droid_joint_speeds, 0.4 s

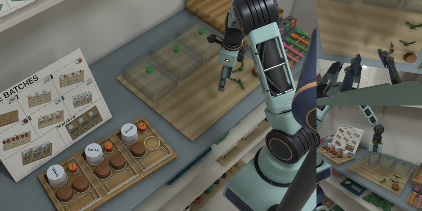R joints -1 32 -35 116 27 41 -76, 412 -202 113, -1 0 -100, 42 -91 -1, 64. Torso joints 422. Base. Camera -168 673 1251, 46 -42 -79, -67 -74 0

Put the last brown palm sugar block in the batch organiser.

[0.59, 0.27, 0.07, -0.45, 0.05, 0.21, -0.43, 0.54, -0.001, 0.000, 0.000, 0.000]
